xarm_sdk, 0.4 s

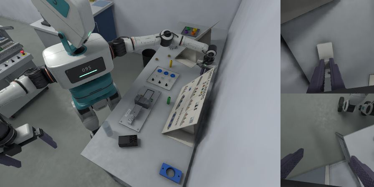R 419 -336 267, 0 0 -100, 0 100 0, 128. L 357 766 42, -4 12 -99, -96 -28 0, 13. Base. Camera 815 -58 872, -55 31 -77, 53 85 -4
right.set_servo_cartesian([419.1, -336.2, 267.4, 180.0, 0.0, 180.0])
right.set_gripper_position(850)
left.set_servo_cartesian([357.3, 765.8, 42.1, 179.9, 7.2, -74.0])
left.set_gripper_position(85)
base.move(0.0, 0.0, 0.0)

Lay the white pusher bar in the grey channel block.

right.set_servo_cartesian([419.2, -336.2, 267.4, 180.0, 0.0, 180.0])
left.set_servo_cartesian([357.4, 765.7, 48.2, 179.9, 7.2, -74.0])
left.set_gripper_position(0)
